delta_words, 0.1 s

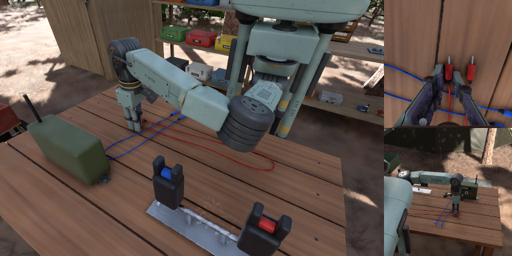R -179 415 523, -3 100 2, 36 0 93, 17. Base. Camera 434, 2 63 77, 100 -4 0

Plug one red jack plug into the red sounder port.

R away 1 tipaway 0 close 17 B500500500
